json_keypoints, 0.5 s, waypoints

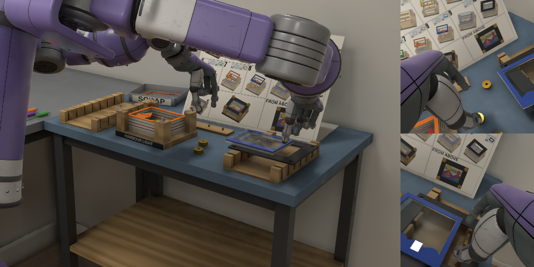R 569 -294 81, 0 26 -97, 100 4 1, 25, tips 15 20 125, 15 78 126, 6 43 74, -10 41 66. L 543 -70 113, 0 -19 -98, -100 1 -1, 26, tips 15 -19 124, 15 -77 126, 7 -43 74, -10 -40 66. Base. Camera -526 -816 503, 77 55 -34, 59 -81 2
{"right": {"points": [569.3, -324.4, 196.5, 546.6, -294.7, 80.3, 592.0, -292.7, 80.8], "thumb": [15.2, 20.3, 124.5], "index": [15.2, 78.4, 125.5], "middle": [6.2, 43.1, 74.4], "ring": [-9.9, 40.6, 65.7]}, "left": {"points": [542.4, -47.2, 231.4, 519.5, -69.3, 113.4, 565.9, -70.0, 113.6], "thumb": [15.4, -19.0, 124.5], "index": [15.4, -77.5, 125.5], "middle": [6.5, -43.3, 74.0], "ring": [-9.9, -40.1, 65.7]}, "base": [0.0, 0.0, 0.000]}

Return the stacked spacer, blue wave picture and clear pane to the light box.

{"right": {"points": [570.2, -324.3, 196.9, 550.1, -294.7, 80.8, 588.4, -292.5, 81.0], "thumb": [15.1, 25.0, 124.4], "index": [15.3, 69.3, 125.4], "middle": [6.0, 43.4, 75.1], "ring": [-9.9, 40.5, 65.2]}, "left": {"points": [562.7, -103.5, 198.5, 546.5, -133.9, 82.1, 583.1, -134.8, 83.0], "thumb": [15.4, -24.9, 124.3], "index": [15.5, -67.1, 125.4], "middle": [6.5, -43.5, 73.6], "ring": [-9.9, -40.6, 66.0]}, "base": [0.3, 0.2, 0.000]}
